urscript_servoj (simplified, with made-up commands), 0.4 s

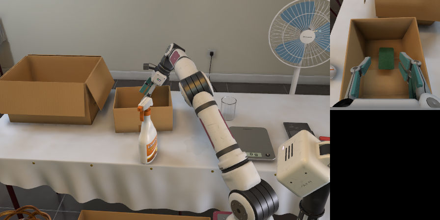R joints 51 48 -32 55 -121 -80 -89, 771 -583 135, 57 6 -82, 9 -100 0, 72. Torso joints 163. Camera 565 684 856, 8 -84 -53, -100 -8 -1
servoj([0.8981, 0.8346, -0.5638, 0.9664, -2.1186, -1.3938, -1.5504])
rq_move(102)
set_torso([0.163])

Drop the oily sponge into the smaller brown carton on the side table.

servoj([0.9584, 0.8087, -0.5792, 0.8113, -2.1327, -1.5401, -1.4594])
